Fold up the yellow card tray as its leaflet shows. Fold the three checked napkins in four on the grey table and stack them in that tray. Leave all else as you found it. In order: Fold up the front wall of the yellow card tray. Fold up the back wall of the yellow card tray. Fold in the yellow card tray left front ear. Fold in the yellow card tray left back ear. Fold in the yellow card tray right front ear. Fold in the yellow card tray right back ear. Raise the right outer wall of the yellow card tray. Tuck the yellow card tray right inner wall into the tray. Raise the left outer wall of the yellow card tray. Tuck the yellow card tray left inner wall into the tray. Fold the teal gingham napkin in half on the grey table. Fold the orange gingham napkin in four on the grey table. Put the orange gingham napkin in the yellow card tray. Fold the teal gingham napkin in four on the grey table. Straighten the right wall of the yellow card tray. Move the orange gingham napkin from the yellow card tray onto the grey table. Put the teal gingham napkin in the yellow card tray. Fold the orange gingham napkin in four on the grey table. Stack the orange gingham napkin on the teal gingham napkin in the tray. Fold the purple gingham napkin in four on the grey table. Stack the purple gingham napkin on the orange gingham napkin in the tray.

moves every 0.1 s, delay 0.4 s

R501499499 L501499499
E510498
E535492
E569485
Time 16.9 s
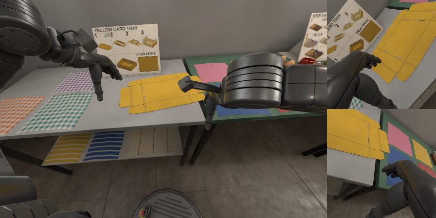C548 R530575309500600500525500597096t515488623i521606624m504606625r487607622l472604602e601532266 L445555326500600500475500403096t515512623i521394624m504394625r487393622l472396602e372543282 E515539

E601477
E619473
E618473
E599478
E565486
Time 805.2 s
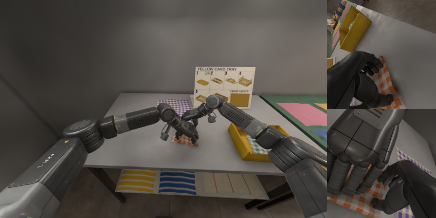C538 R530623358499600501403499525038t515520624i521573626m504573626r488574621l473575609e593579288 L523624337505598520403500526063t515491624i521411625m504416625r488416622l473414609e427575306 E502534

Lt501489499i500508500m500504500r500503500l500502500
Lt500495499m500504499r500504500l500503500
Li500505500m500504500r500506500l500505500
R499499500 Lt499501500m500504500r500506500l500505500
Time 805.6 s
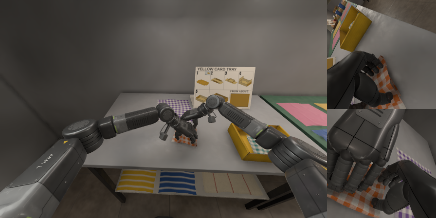C538 R530623358499600501403499525038t515520624i521572625m504573626r488574621l473575609e593579288 L522624337506598520403500526058t515487624i521411625m504417625r488418622l473417609e426576306 E502534

Lt499502501l500504500
R499499499 Lr500503500l500503500
Lm500501500
R499499499 Lt500501500r500502500l500502500
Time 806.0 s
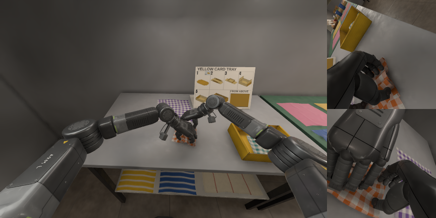C538 R530623358499600501403499525038t515520624i521572625m504573626r488574621l473575609e593579288 L522624337506598520403500526041t516477623i521418626m504423625r488423622l473421609e426576306 E502534

Lm500501500
R499500499 L499499499t500501500r499500500
R499501499 L499497499t500503500i501503499m500499500r500497500l500497500
L499495499t500504500m500498500r500495500l500495500
L499494500t500504500i500502500m500497500r500495500l500495500
Ri500501501 L498495500r500497500
L496497501
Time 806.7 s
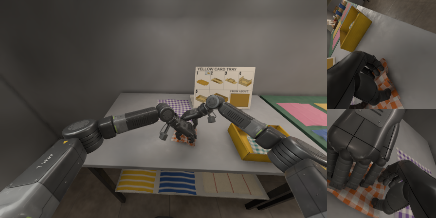C538 R530624358499600501403499525038t515520624i521572625m504573626r488574621l473575609e593579288 L522624337506598520403500526042t515479624i520420626m504425625r487428622l473426609e426576306 E502534

L494498501
L492499502
L491499503
L490499503
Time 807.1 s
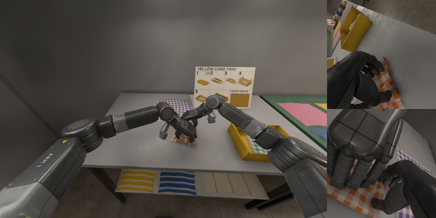C538 R530624358499600501403499525038t515520624i521573625m504573625r488574621l473575609e593580288 L522623338505598520403500526046t515483624i521422625m504423625r487423622l473421609e426575306 E502534

L489500503
Ri499501500 L488502502
L489501502
L489500502
